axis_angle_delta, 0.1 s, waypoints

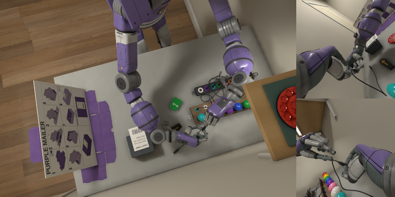R 619 -188 163, 6 96 -28, 94 4 34, 0, tips 18 36 106, 18 56 108, 7 45 63, -10 43 56. L 605 -167 223, 41 -44 -80, 12 89 -44, 12, tips 15 -28 124, 15 -66 125, 6 -44 74, -10 -41 67. Base. Camera 534 -462 1181, -18 15 -97, 60 80 1

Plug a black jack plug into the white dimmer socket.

right position: 0.0 -0.1 -0.1; rotation: -0.93 0.30 -0.20 0.4; thumb: 0.1 0.9 -0.4; index: 0.2 -1.0 -0.6; middle: 0.0 0.0 0.1; ring: 0.0 0.0 0.0
left position: 0.9 -1.0 -2.1; rotation: -0.32 0.64 0.70 7.2; gripper: 1.3; thumb: 0.0 0.0 0.0; index: 0.0 0.0 0.0; middle: 0.0 0.0 0.0; ring: 0.0 0.0 0.0
base: 0.0 0.0 0.0
